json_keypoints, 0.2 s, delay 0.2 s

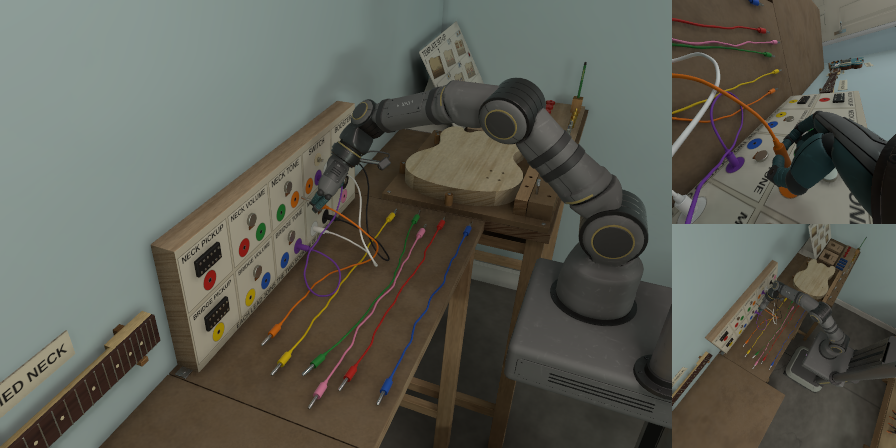R 623 11 159, 51 -6 -86, -2 100 -9, 3, tips 15 26 90, 16 47 92, 5 38 53. Base. Camera 114 960 797, 37 -76 -53, -90 -43 -2
{"arm": {"points": [562.3, 18.6, 262.0, 623.6, -0.8, 160.0, 623.1, 22.4, 158.0], "thumb": [15.2, 26.4, 90.3], "index": [15.6, 46.8, 91.9], "middle": [5.4, 37.6, 52.8]}, "base": [0.0, 0.0, 0.000]}

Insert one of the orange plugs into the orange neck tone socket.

{"arm": {"points": [573.1, 21.9, 253.0, 634.5, 4.1, 151.0, 634.0, 24.0, 149.2], "thumb": [16.8, 42.5, 81.3], "index": [18.9, 31.3, 81.5], "middle": [5.4, 37.7, 52.7]}}
